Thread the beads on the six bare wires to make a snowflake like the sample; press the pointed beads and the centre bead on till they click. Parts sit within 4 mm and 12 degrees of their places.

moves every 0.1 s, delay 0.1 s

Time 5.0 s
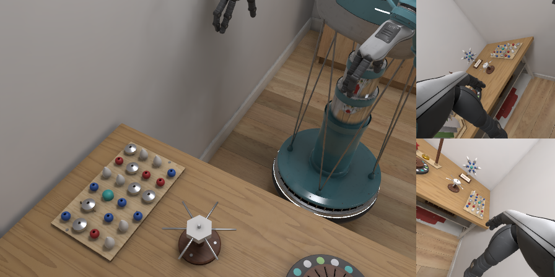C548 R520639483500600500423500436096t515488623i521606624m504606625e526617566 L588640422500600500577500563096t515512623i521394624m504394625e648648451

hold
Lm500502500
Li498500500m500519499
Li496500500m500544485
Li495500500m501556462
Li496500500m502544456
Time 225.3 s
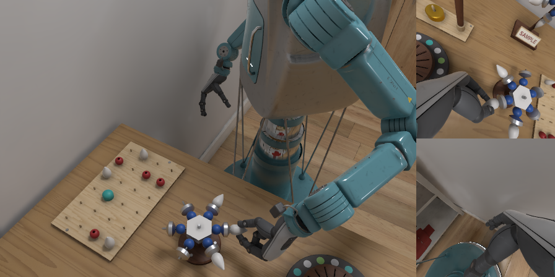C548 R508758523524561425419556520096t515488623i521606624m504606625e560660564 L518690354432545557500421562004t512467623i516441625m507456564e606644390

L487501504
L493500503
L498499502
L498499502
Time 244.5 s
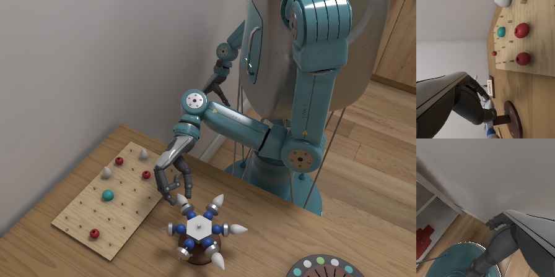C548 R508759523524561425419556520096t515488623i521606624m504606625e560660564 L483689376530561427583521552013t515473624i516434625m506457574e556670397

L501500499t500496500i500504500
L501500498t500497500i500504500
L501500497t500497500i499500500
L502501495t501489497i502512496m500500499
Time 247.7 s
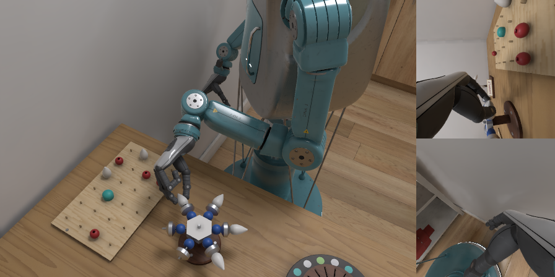C548 R508759523524561425419556520096t515488623i521606624m504606625e560660564 L483689376530561427583521552006t516469624i516439625m506456565e557670398

Lm500500502
Lt501497500
hold
Lm500500501
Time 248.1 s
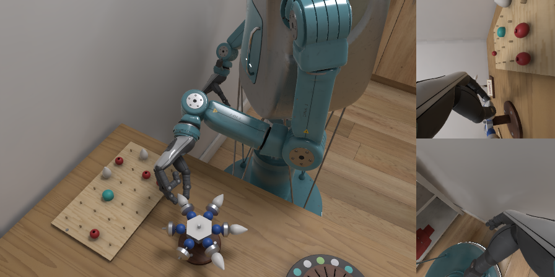C548 R508759523524561425419556520096t515488623i521606624m504606625e560660564 L483689376530561427583521552006t516469624i516439625m507456566e557670398

hold
hold
hold
hold
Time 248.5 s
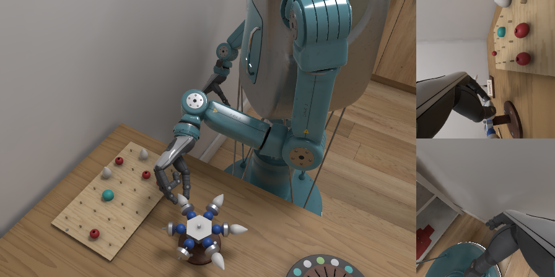C548 R508759523524561425419556520096t515488623i521606624m504606625e560660564 L483689376530561427583521552006t516469624i516439625m507456567e557670399

Li500503499m500500501
hold
hold
hold
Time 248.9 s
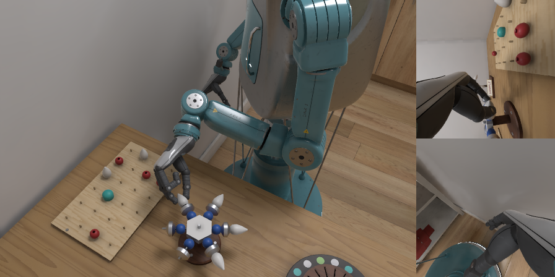C548 R508759523524561425419556520096t515488623i521606624m504606625e560660564 L483689376530561427583521552006t516469624i515439625m507456567e557670399

hold
hold
hold
hold
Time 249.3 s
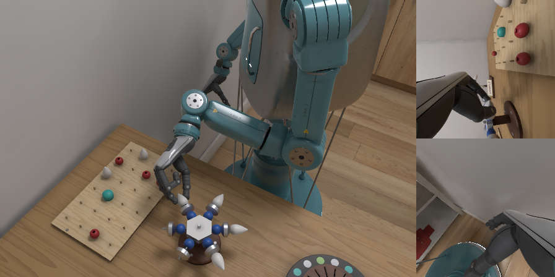C548 R508759523524561425419556520096t515488623i521606624m504606625e560660564 L483689376530561427583521552006t516469624i515439625m507456567e557670399

hold
hold
hold
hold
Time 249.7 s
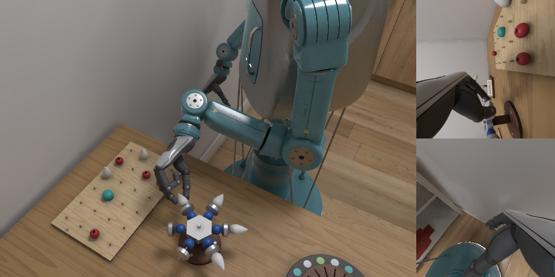C548 R508759523524561425419556520096t515488623i521606624m504606625e560660564 L483689376530561427583521552006t516469624i515439625m507456567e557670399

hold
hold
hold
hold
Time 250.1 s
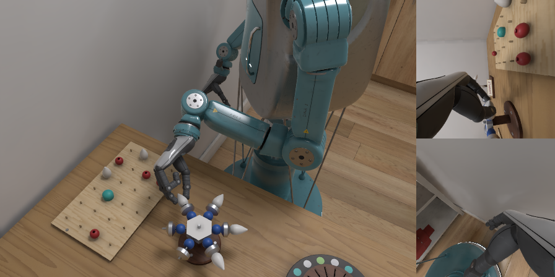C548 R508759523524561425419556520096t515488623i521606624m504606625e560660564 L483689376530561427583521552006t516469624i515439625m507456567e557670399

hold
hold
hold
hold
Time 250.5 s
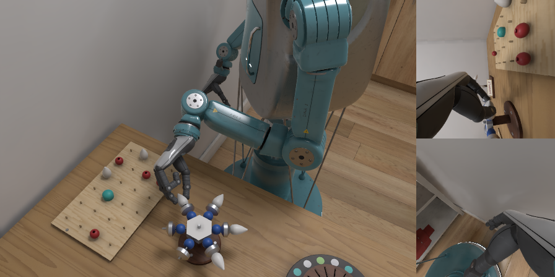C548 R508759523524561425419556520096t515488623i521606624m504606625e560660564 L483689376530561427583521552006t516469624i515439625m507456567e557670399

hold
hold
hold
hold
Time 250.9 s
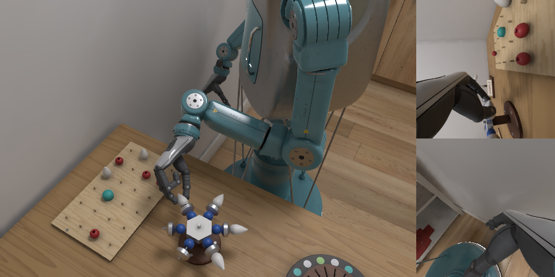C548 R508759523524561425419556520096t515488623i521606624m504606625e560660564 L483689376530561427583521552006t516469624i515439625m507456567e557670399

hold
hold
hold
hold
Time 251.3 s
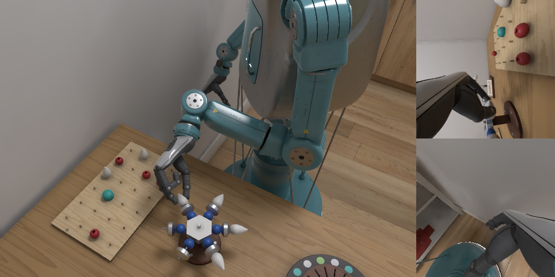C548 R508759523524561425419556520096t515488623i521606624m504606625e560660564 L483689376530561427583521552006t516469624i515439625m507456567e557670399

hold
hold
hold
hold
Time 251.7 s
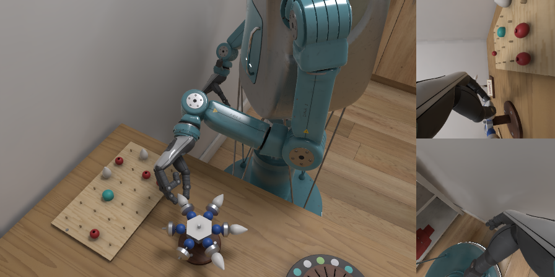C548 R508759523524561425419556520096t515488623i521606624m504606625e560660564 L483689376530561427583521552006t516469624i515439625m507456567e557670399

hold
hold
Lt501498499
L499499501t500499500i500501500
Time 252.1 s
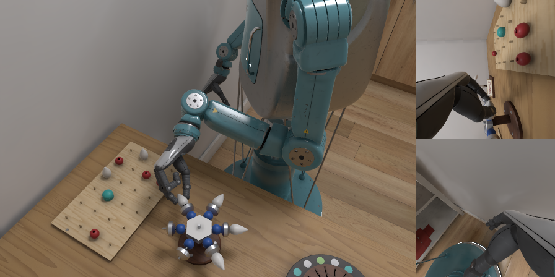C548 R508759523524561425419556520096t515488623i521606624m504606625e560660564 L483689376530561427583521552006t516469624i515439625m507456567e557670399

Lt500501500i500499500
L499499501t500501500
L500499502t500502500i500498500
L499498503t500502500i500497500
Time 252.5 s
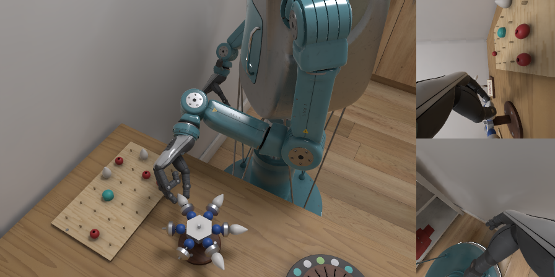C548 R508759523524561425419556520096t515488623i521606624m504606625e560660564 L483689377530561427583521552008t516470624i516438625m507456568e557670399

L498495505501500500500t500505500i500494500m500500502
L497493507503500501500
L496492508507501503500t499503500i499496500m500500502
L496492508511502505500m500500502
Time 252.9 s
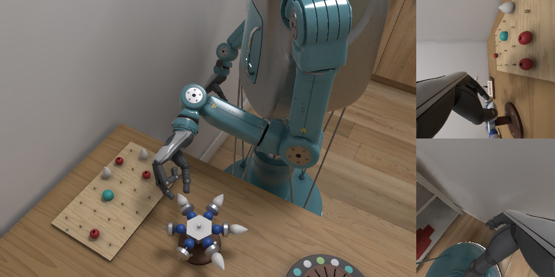C548 R508759523524561425419556520096t515488623i521606624m504606625e560660564 L482687380529566430583520553016t516475624i516433625m507456569e555670401

L496493509515503507500m500500502
L496495511517503508500i500499500m500500502
L496496511517503508500m500500502
L496496511517504508500m499500502
